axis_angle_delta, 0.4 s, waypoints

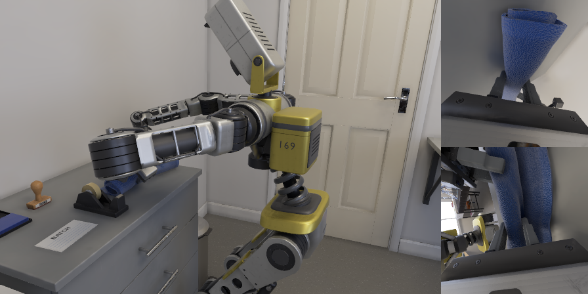R 427 69 39, -65 40 -65, 72 2 -70, 31. L 413 179 39, 60 -40 -69, 76 3 65, 33. Base. Camera -301 916 437, 45 -85 -28, -88 -48 2

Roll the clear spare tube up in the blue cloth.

right position: -0.1 0.0 0.1; rotation: -0.07 1.00 -0.01 2.2; gripper: 5.7
left position: 0.0 0.1 0.1; rotation: 0.05 -1.00 -0.04 2.7; gripper: 2.5
base: 0.0 0.0 0.0
